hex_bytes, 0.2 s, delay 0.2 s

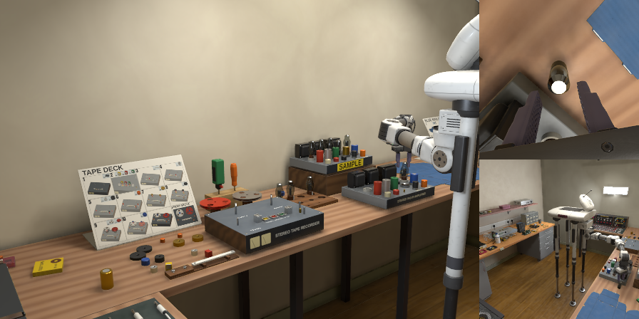R 816 503 2138, 0 100 0, 100 0 4, 42. Base. Camera 610, -1 21 98, 100 3 0

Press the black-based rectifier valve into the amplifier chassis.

7F97FF9178008008009E5800800800
